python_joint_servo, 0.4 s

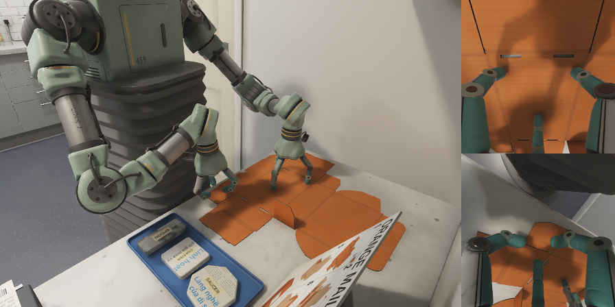R joints 33 20 -68 120 86 -128 48, 316 -21 31, 3 14 -99, 21 97 14, 43, tips 0 -30 133, 25 15 132, -25 15 132. L joints 33 24 -43 96 89 -132 -71, 461 176 17, 0 0 -100, 95 31 -1, 117, tips 0 67 147, 58 -33 147, -58 -34 147. Torso joints 396. Base. Camera 721 -561 538, -47 73 -49, 84 54 -1
right.servo_j([0.573, 0.346, -1.183, 2.102, 1.499, -2.235, 0.834])
right.gripper.move(0.043)
right.move_thumb(0.000, -0.030, 0.133)
right.move_index(0.025, 0.015, 0.132)
right.move_middle(-0.025, 0.015, 0.132)
left.servo_j([0.579, 0.428, -0.744, 1.680, 1.549, -2.301, -1.240])
left.gripper.move(0.117)
left.move_thumb(0.000, 0.067, 0.147)
left.move_index(0.058, -0.033, 0.147)
left.move_middle(-0.058, -0.034, 0.147)
torso.move(0.396)
base.move(0.000, 0.000, 0.000)

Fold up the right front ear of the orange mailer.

right.servo_j([0.516, 0.322, -1.170, 2.017, 1.381, -2.151, 0.703])
right.move_thumb(0.000, -0.031, 0.133)
right.move_index(0.026, 0.015, 0.132)
right.move_middle(-0.026, 0.015, 0.132)
left.servo_j([0.558, 0.425, -0.738, 1.677, 1.511, -2.277, -1.265])
left.gripper.move(0.115)
left.move_index(0.057, -0.035, 0.148)
left.move_middle(-0.055, -0.032, 0.148)
